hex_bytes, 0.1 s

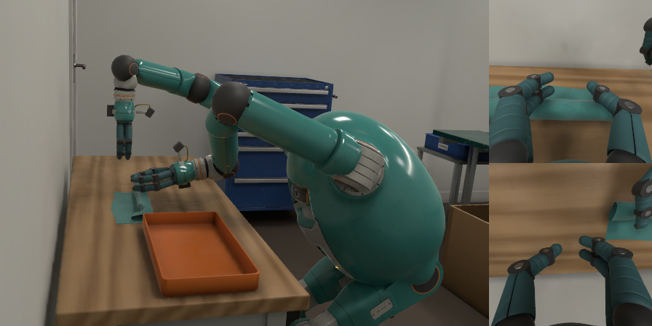R -321 328 1479, 0 100 1, 25 1 -97, 25, tips 0 -22 145, 12 21 147, -12 20 147. L -252 367 1334, -96 18 -23, -24 1 97, 50, tips 0 34 146, 12 -33 147, -12 -33 147. Base. Camera 422, 1 22 97, 100 -7 0

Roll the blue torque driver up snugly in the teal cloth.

800800800800800800CD18008008008008008008008008007F98037FB8008008009A0800800800800800800800800800800800800
